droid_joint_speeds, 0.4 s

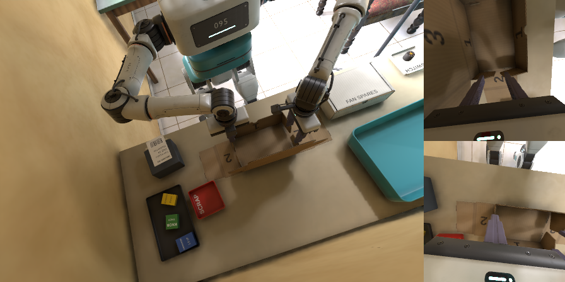R joints 99 31 -94 100 -82 89 -106, 448 -110 84, 1 0 -100, 8 100 0, 0. L joints 117 18 -124 82 120 -71 136, 519 106 81, 2 0 -100, -100 8 -2, 59. Torso joints 294. Base. Camera 753 -166 846, -39 -2 -92, 35 92 -17

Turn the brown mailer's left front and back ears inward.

[-0.03, -0.02, -0.01, -0.08, -0.03, -0.02, -0.06, 1.00, 0.04, 0.02, 0.02, 0.05, 0.01, -0.02, 0.03, 0.50, 0.000, 0.000, 0.000, 0.000]
